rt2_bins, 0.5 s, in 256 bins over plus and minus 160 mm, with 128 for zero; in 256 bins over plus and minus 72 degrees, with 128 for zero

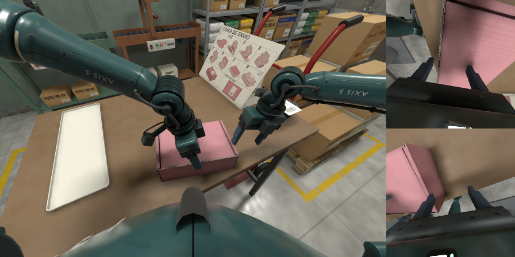R 416 -176 78, -3 20 -98, 17 -96 -20, 80. L 360 -6 92, 6 -25 -97, 99 17 1, 78. Base. Head 0 46. Camera 108 0 450, 70 0 -72, 0 -100 0

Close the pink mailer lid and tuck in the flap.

0 128 128 128 128 128 128 71 130 128 167 128 128 128 74 128 128 128 128 128
